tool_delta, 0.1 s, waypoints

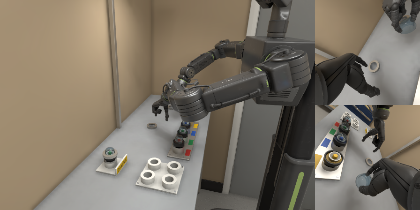R 112 455 1157, -1 100 1, -74 0 -67, 19, tips 13 17 104, 13 60 105, 6 37 53, -8 34 48, -18 34 43. L 22 460 1002, 1 100 -1, 70 -1 -72, 45, tips 13 0 104, 13 -79 105, 6 -36 62, -8 -34 55, -18 -33 50. Base. Camera 547, 0 37 93, 100 -1 0

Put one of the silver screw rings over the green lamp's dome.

R587512493500501484486t501515497i501485496m500500500r499501499l500500500 L500441538502500500499t500500500i500501500m500500499r500500500l500500499 B500500500
